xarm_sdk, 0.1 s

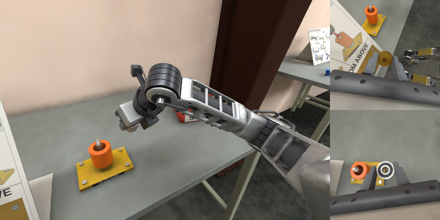R 487 -164 138, 65 13 -75, 20 -98 0, 40. L 350 147 172, 21 -66 -72, -98 -17 -13, 33. Base. Camera 116 -48 413, 72 -45 -53, -53 -85 0
right.set_servo_cartesian([486.6, -164.3, 138.2, 180.0, -41.2, 11.7])
right.set_gripper_position(309)
left.set_servo_cartesian([350.4, 147.1, 172.2, -169.5, -42.6, -87.3])
left.set_gripper_position(254)
base.move(0.0, 0.0, 0.0)

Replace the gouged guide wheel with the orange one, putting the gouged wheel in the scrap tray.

right.set_servo_cartesian([489.6, -117.2, 151.2, 180.0, -41.2, 16.7])
right.set_gripper_position(232)
left.set_servo_cartesian([350.4, 147.3, 172.5, -169.5, -42.7, -87.4])
left.set_gripper_position(2)
base.move(0.1, 0.0, 0.0)
